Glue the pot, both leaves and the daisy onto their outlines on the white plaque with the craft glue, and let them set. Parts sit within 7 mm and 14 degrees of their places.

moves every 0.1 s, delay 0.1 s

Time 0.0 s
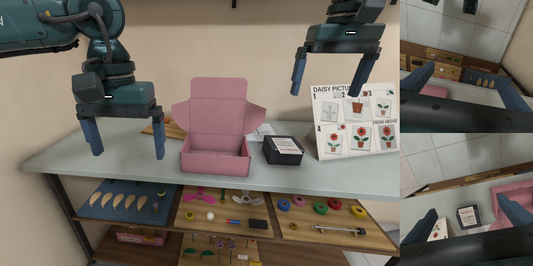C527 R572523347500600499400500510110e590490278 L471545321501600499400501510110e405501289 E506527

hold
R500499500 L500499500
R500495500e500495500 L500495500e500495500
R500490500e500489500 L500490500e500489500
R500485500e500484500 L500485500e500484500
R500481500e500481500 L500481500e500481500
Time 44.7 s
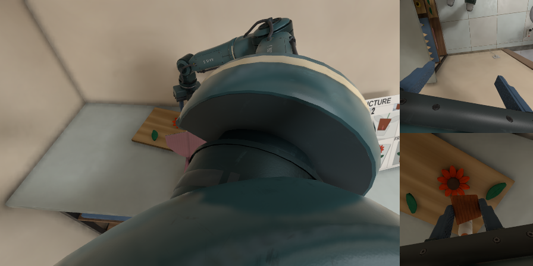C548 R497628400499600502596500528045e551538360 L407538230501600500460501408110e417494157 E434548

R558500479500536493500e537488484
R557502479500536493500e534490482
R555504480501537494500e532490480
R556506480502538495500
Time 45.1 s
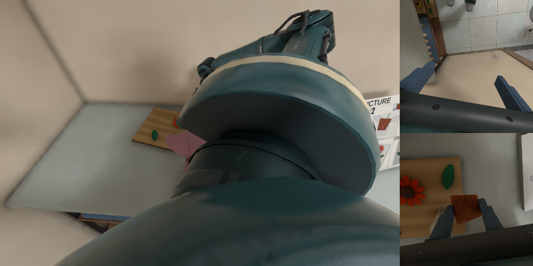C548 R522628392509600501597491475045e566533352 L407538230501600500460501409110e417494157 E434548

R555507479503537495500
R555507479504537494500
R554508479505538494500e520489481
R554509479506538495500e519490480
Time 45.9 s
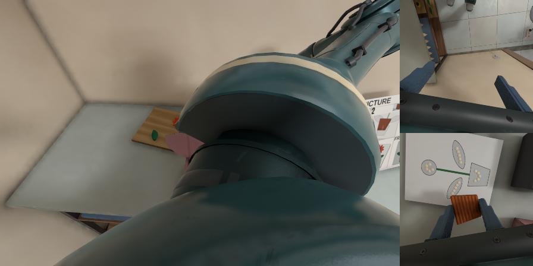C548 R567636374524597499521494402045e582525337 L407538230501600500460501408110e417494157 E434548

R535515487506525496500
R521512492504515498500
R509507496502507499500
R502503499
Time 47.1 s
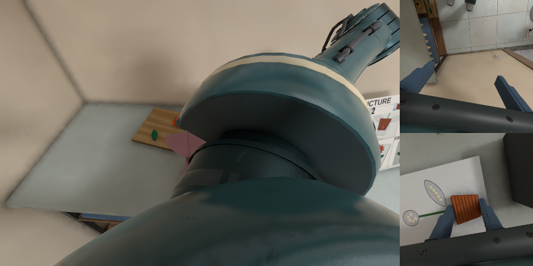C548 R577649370527596499496500400045e580530340 L407538230501600500460501409110e417494157 E434548

hold
R499504500
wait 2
R500504500500500500512
hold
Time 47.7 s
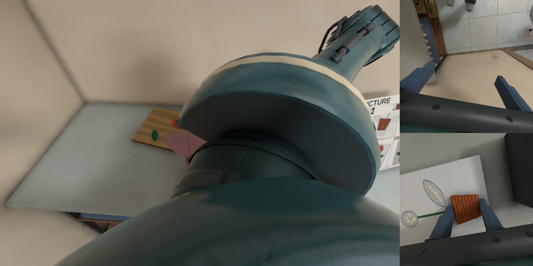C548 R577649371528596499496500400045e579530341 L407538230501600500460501409110e417494157 E434548

hold
hold
hold
hold
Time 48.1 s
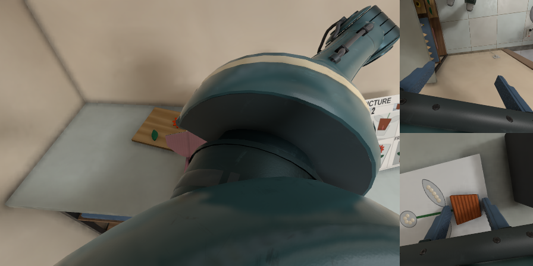C548 R577650370528596499496500400057e579530341 L407538230501600500460501408110e417494157 E434548

R500495500
R499489500
R496483502500498501500e509492489
R488481506499495501500e506493492
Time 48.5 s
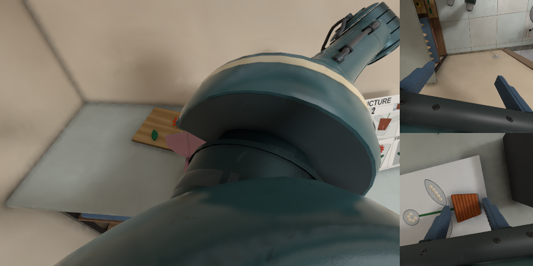C548 R576646371527596499497500400057e581528339 L407538230501600500460501409110e417494157 E434548

R471483516497489502500e497498503
R454487524495482503489e488504514
R444490529495478503500e481508521
R442492530495478503500e478512523
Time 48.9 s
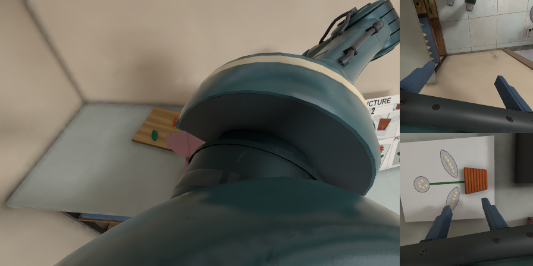C548 R559640379524597499520494402046e577529343 L407538230501600500460501408110e417494157 E434548

R442494528495477503500e476514523
R440494528495476504500e471513524
R440495525495474504500e468512524
R440496522495473503500e467512523
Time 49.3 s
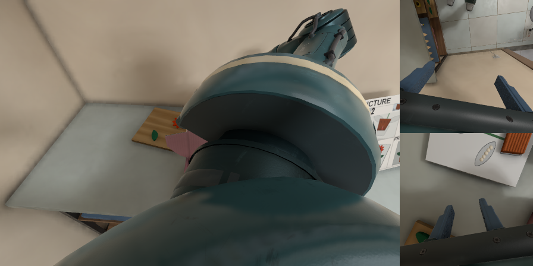C548 R535637391519598499553488416046e566534353 L407538230501600500460501409110e417494157 E434548

R439496519496472504500e465512520
R438496516496471504500
R438497513496469504500
R437498509496468504500
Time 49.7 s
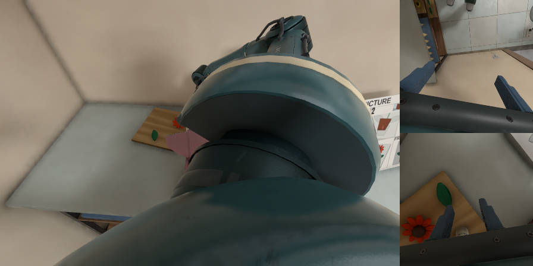C548 R508636398514599499584487447046e550539361 L407538230501600500460501408110e417494157 E434548

R437499503497469504500
R437499498497471505500
R436500492498473505500e459505507
R437502486499476505500
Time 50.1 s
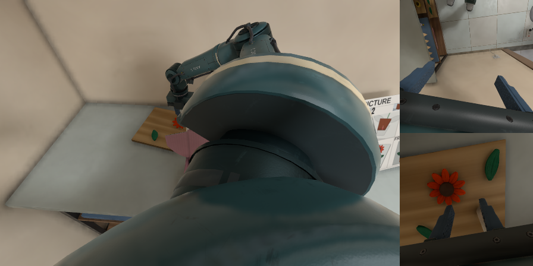C548 R482636397508600499599492487046e533543365 L407538230501600500460501409110e417494157 E434548

R437504479500479505500
R441507475500482505500
R452509479500486504500
R465510484500491503500
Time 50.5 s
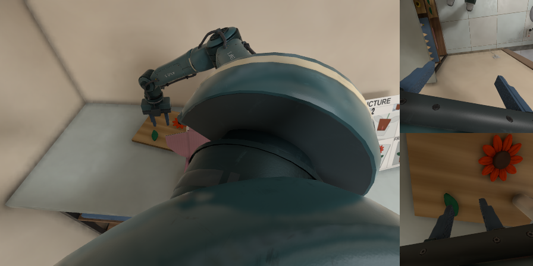C548 R458638388502600500599498514046e517546365 L407538230501600500460501409110e417495157 E434548

R480509490500495502500
R492507496
R499504500500499501500
R500501500
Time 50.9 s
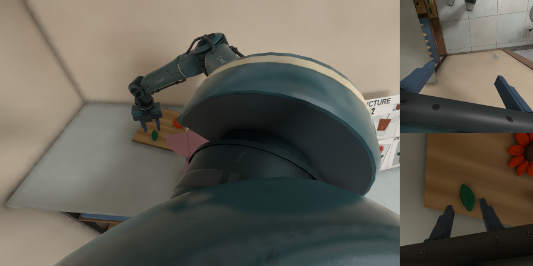C548 R452641386500600500598500519046e513548364 L407538230501600500460501409110e417495157 E434548

hold
R500500500
R500501500
R500507501
R501514501
